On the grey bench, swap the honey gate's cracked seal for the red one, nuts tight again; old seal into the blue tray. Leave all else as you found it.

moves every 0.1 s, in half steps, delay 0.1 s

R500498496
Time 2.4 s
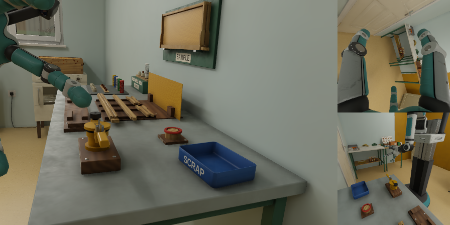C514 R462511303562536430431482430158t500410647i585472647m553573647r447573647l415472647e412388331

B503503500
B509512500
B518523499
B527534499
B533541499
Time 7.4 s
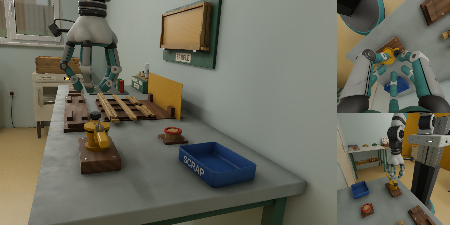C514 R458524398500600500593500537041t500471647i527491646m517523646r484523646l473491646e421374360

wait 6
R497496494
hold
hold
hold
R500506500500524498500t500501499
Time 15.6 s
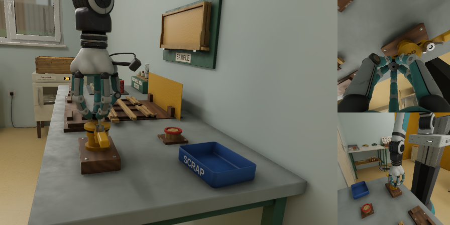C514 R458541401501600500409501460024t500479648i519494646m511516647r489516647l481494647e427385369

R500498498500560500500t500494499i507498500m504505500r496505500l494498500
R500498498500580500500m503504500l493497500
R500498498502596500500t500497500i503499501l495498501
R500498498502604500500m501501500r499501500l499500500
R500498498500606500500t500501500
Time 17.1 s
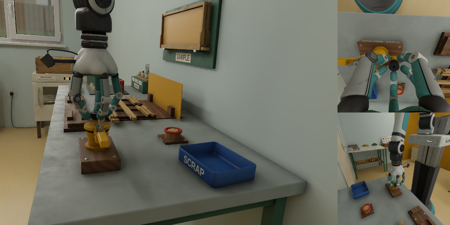C514 R458540401500600500574500567035t500474647i524492647m515520646r485521646l475492646e427386369

R500498498500604500500
R500498496502606500500
R500498496502606500500
R500498498500606500500
R500498498500606500500
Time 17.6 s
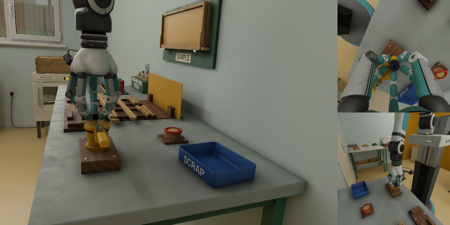C514 R458540401500600500599500483035t500474647i524492647m515520646r485521646l475492646e427386369

R498498498500604500500
R498498496500604500500
R500498498500606500500
R500498498500606498500
R500498498500606498500
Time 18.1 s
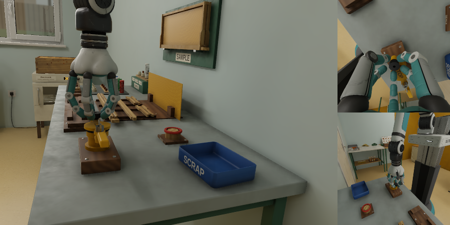C514 R458540401500600500539500408035t500474647i524492647m515520646r485521646l475492646e427386369

R500498496502606500500
R500498496502604500500
R498498496500576500500
R498498498500534500500
hold
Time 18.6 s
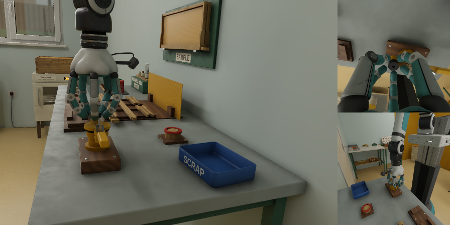C514 R457541401500600500456500410035t500474647i524492647m515520646r485521646l475492646e427386369

hold
hold
R500498498500498500500t500504500i496501500m498498500r502498500l503501500
R500498498500494500500t500507500i493502500m496495500r504495500l506502500
R500498496500488500500t500508500i493502500m494492500r506492500l509503500
R500498496500480500500t500505500m497496500r503496500l505501500
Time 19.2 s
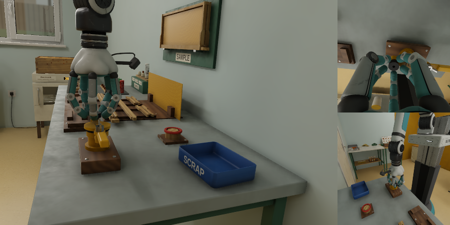C514 R458541401500600500459500409028t500479647i521493647m513518646r487518646l479493647e427386369

R498498496500460500500t500500499i495502500m497496500r503496500l505501500
R498498496500440500500t500504498i496501498m498497498r502497498l503501498
R498498496500420500500t500508496i491503495m495492495r505493495l508503495
R498498498500404500500t500512495i486504492m493489493r508490493l512505493
R498498498500396500500t500512494i485504491m492488492l512506492
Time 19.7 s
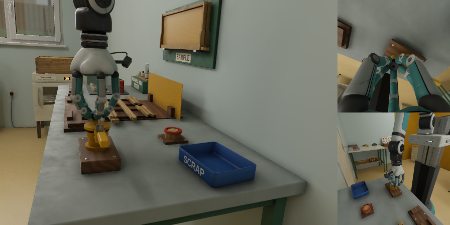C514 R458540401500600500512500401022t500480647i518494647m510515647r489515646l483494646e427386369

R500498496500394500500i486503492r508490493l512505493
R500498496500394500500t500510495m493487492
R498496496500394500500l511505494
R498496496500394500500
R498496498500394502500
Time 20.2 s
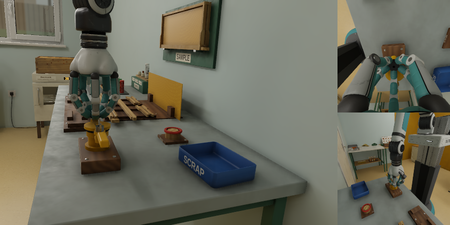C514 R458541401501600500594499466021t500481647i518495646m510515646r490515646l483495646e427385369

R498496498500394502500
R498496496500394500500
R498496496500394500500
R498496496500394500500
R498496496500394500500m494486492r508489493
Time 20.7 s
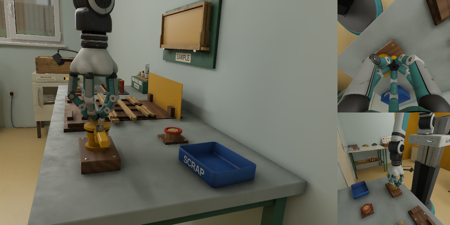C514 R458540401500600500584500554021t500481647i517495646m510516646r489515646l483495646e427385369

R498496496500396500500
R498496496500396500500
R498496496500394500500
R498496496500394500500
R498496496500394500500
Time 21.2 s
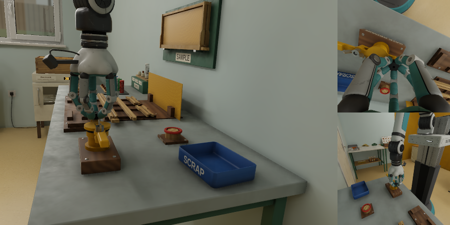C514 R458540401500600500490500600021t500481647i517495646m510515646r489515646l483495646e427385369

R498496496500394500500
R498496496500394500500
R498496496500394500500
R498496496500394500500
R498496496500394500500
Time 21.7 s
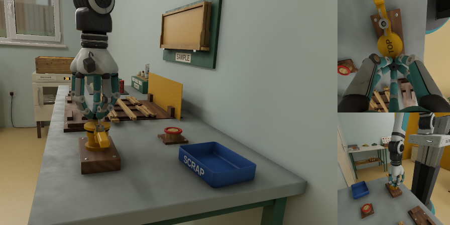C514 R458540401500600500411500545021t500481647i517494646m510515646r489515646l483495646e427385369

R498496496500394500500
R498496496500396500500
R498496496500396500500
R498496496500422500500
R498496496500464500500
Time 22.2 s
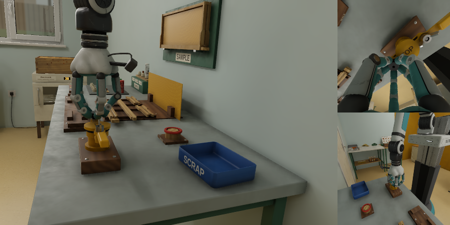C514 R458540401500600500408500460021t500481647i517494646m510515646r489515646l483495646e427385369

hold
hold
R498496496500504500500t500507497i491502496m496490495r505492496l508504496
R498496496500508500500t500502499i497501499m499497499r501498499l502501499
R500496496500514500500t500499500i501500500m500501500r500501500l499500500
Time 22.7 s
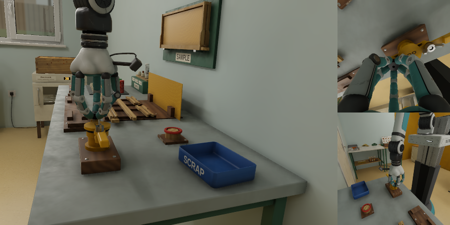C514 R458540401500600500411500454021t500480647i518494647m511515646r489515646l483494646e427385369

R500498496500522500500m500501500
R500498498500540500500t500500499i501500499r499501499
R500498498500560500500t500499499m501501499l500499499
R500498498500582500500t500497500i503500500m502503500r497502500l497498500
R500498498500598500500t500495500i506499500m503505500r496504500l495497500
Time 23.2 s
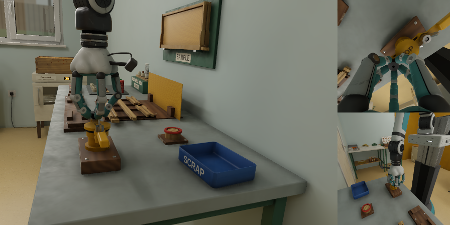C514 R458540401500600500400500500026t500478647i520493646m512516646r488517646l480494646e427385369

R500498498500604500500i505499500l495497500
R500498496500604500500t500498500m502503500l497499500
R498498496500606500500i501500500r499501501
R498498498500606500500
R500498498500606498500
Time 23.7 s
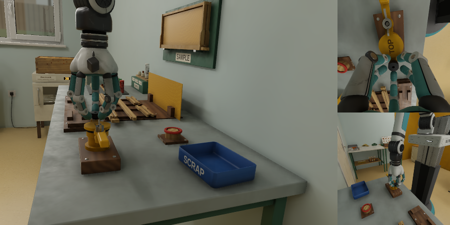C514 R457540401500600500446500584035t500474647i524492646m515521646r485521647l475492646e427385369

R500498498500606498500
R500498498502604500500
R500498498502604500500
R500498496500606500500
R498498496500606500500
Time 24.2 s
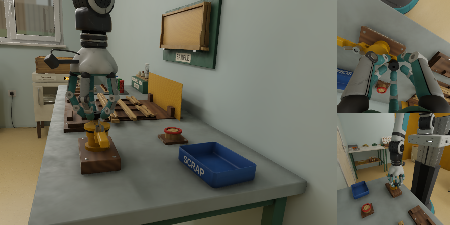C514 R458540401501600500532500595035t500474647i524492646m515521646r485521647l475492646e427385369

R498498498500606500500
R500498498500606500500
R500498496502606500500
R500498496502604500500
R500498498500604500500
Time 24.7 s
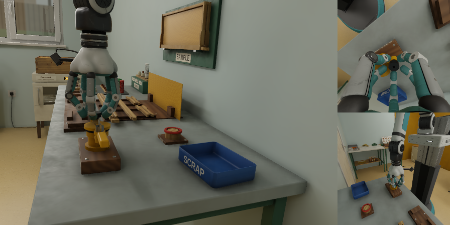C514 R458540401500600500599500514035t500474647i524492646m515521646r485521647l475492646e427385369

R500498498500606500500
R500498498500606500500
R500498496502606500500
R498498496502606500500
R498498498500606500500
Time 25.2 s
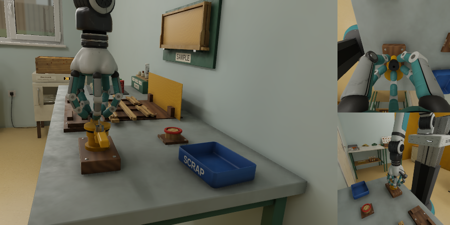C514 R458540401500600500564500423035t500474647i524492646m515521646r485521647l475492646e427385369

R500498498500604500500
R500498498500604500500
R500498496500606500500
R500498496500606500500
R498498498500578500500
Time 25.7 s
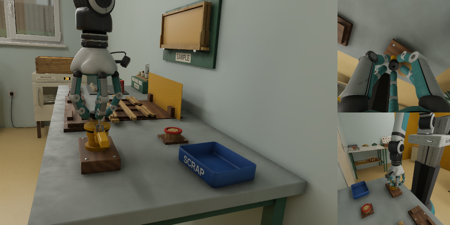C514 R458540401500600500480500402035t500474647i524492646m515521646r485521647l475492646e427385369

R498498498500534498500
hold
R500498498500500500500
hold
R500498496t500501500r501499500
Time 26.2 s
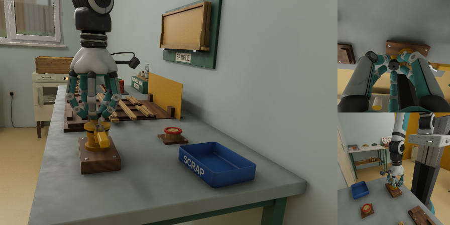C514 R458540401500600500456500410035t500474647i524492646m515521646r485521647l475492646e427385369

R500498496500498500500t500504500i497501500m498497500r503496500l503501500
R500498498500496500500t500508500i493502500m496494500r505494500l507502500
R498498498500490500500t500506500i490503500m494492500r504495500l510503500
R498498496502484500500t500506500i495502500m497496500r504495500l505501500
R500498496500468500500t500500499m497496500r501499499l505502500
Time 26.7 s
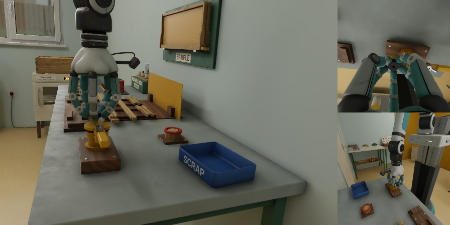C514 R458540401500600500461500408024t500480647i519494647m511516647r488516647l482494647e427385369

R498498496500450500500t500505497i495501497m498496497r504495497l504501497
R498498496500428500500t500508496i491503495m496492495r507492494l509504495
R500498496500408500500t500510496i489503494m495491494r507491494l509504494
R500498498500398500500t500510495i488504493m494490494r508490494l511505494
R498498498500394500500t500511495i487504493m493489493r508489493l512505493
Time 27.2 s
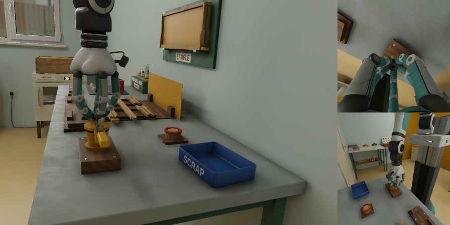C514 R458540401501600500524500403021t500481647i518494647m510515646r489515647l483494646e427385369

R498496496500394500500i486504493m493488493r508488493
R500496496500394500500
R500496496500394502500
R498496496500394500500
R498498496500394500500
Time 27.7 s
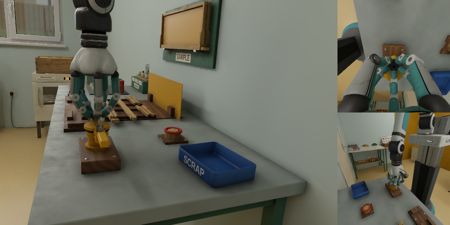C514 R458540401500600500595500468021t500481647i518494647m510515646r490515647l483495646e427385369

R498496496500394500500
R498496496500394500500
R498498496500394500500
R498496496498396500500
R498496496498396500500m494487492r508487492
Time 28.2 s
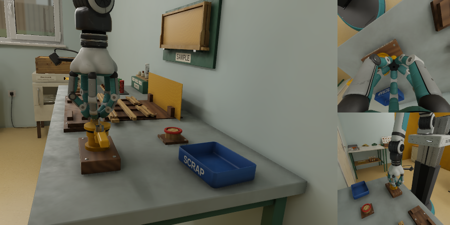C514 R458540401500600500577499563021t500482647i517495647m510516646r489516647l483495646e427385369

R498498496500394500500
R498496496500394500500
R498496496500394500500
R498496496500394500500
R498496496500394500500
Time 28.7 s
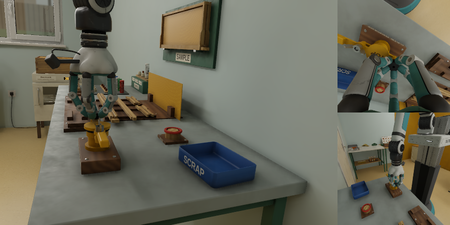C514 R458540401500600500488500599021t500481647i517495646m510515646r489515647l483495646e427385369

R498496496500394500500
R498496496500394500500
R498496496500394500500
R498496496500394500500t500511494i487503493m496487493
R498496496500394500500
